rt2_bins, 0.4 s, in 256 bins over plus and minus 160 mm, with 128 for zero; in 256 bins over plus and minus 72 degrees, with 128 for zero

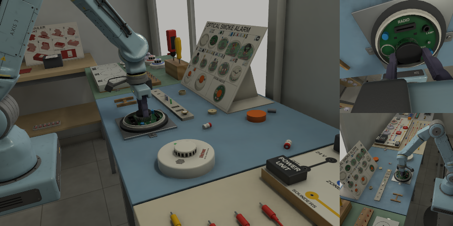R 476 31 51, 0 0 -100, 1 -100 0, 49. Base. Camera 302 -836 384, 28 88 -38, 94 -33 -9

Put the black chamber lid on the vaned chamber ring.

0 128 128 128 128 129 128 45 128 128 128
